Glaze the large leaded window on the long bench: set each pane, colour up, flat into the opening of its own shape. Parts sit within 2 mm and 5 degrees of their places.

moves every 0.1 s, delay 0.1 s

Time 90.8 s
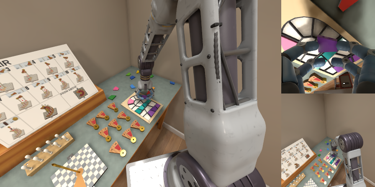C543 R510620361500599485600500497032t519475632i518523631m482513628r482487628e528484314 E488544

R503503444500535500500
R503503449500532500500
R502505460499525500500
R502506471499517500500
R501504485500509500500
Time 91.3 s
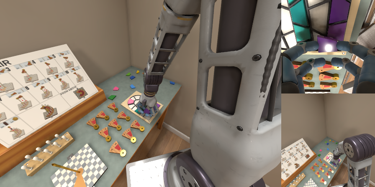C543 R511622333491599488580500441032t519475632i518523631m482513628r482487628e531476299 E488544

R500501495500503500500i500489495
R500500500
hold
hold
R499502500503500498500
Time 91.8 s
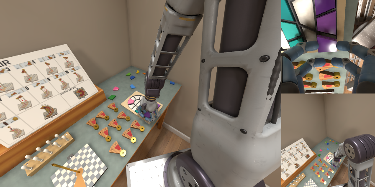C543 R511623329490599489575500434032t519475632i518523631m482513628r482487628e531476298 E488544

R500504500505500495500
R500505500504499496500
R500506500
R500506500501500500500
R500506500
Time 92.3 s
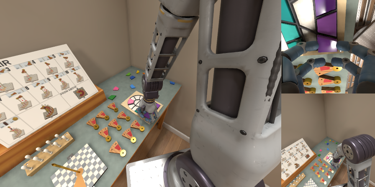C543 R511625329495600494576500435032t519475633i518523631m482513628r482487628e529476298 E488544

R500505500
R500504500
hold
R500502500
hold
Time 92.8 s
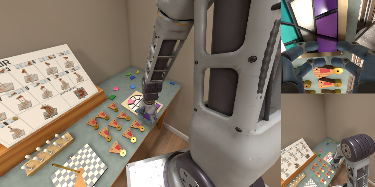C543 R511627329495600495576501435032t519475632i518523631m482513628r482487628e528477300 E488544

hold
Rt500503499i500494498
R500500501t500500501i500499500
R500499501t500499500i500501500m500501500r500499500
R500497501
R500492500t500498500i500502500m500502500r500498500
R499487501t500498500i500503500m500505501r500495501
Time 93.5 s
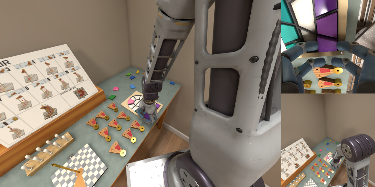C543 R511626330495600495576501435034t519474632i518524631m482514628r482486628e529476298 E488544

R490481507t500497499i500506500m500511502r500489502
R478478516500499500500t500495499i500508501m500514502r500486502
R464480526t499492502i500510506m500515503r500485503
R454485533499498500500t499491507i500512510m500514507r500486507
R449492537t500491509i500507510m500512510r500488510
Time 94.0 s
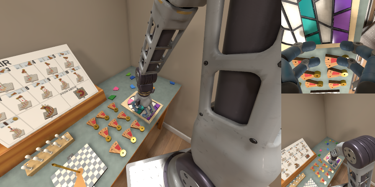C543 R502617336495600495576501435047t519469632i518532633m482527631r482473631e528475294 E488544

R448496537500498501500t500496506i500505507
R448499537500498501500t500497503i500501502
R449500537t500498502i500499499
R449503537500499501500t500499500i500499498
R449505536500498501500t500502499
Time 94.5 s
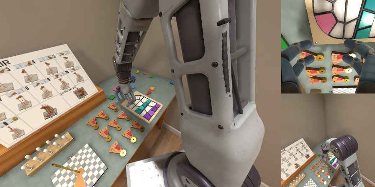C543 R475614356495600493578500438064t518460641i518540642m482539640r482461640e514483305 E488544

R452510535t500502499i500500499
R456514531500499501500
R466518525500499501500
R476520518
R487513509
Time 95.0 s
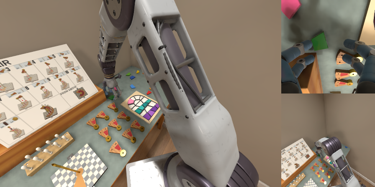C543 R450621373495600492580499440062t518461641i518539640m482539641r482461641e498501320 E488544

R496505503
R500500500
hold
Rt500501498i500498498m500498498r500502498
R502506499t500505493i500495493m500495493r500505493
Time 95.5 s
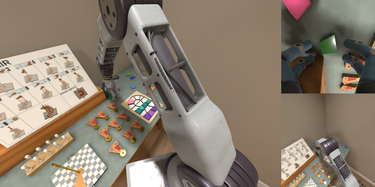C543 R448623375494600493580500440062t518461641i518539640m482539641r482461641e497502321 E488544

R502511499t500508490i500492490m500492490r500508490
R502514500t500510492i500490492m500490492r500510492
R501512500t500507496i500490496m500490496r500510496
R500508500t500505499i500497499m500497499r500503499
Rt500503500i500496500m500496500r500504500
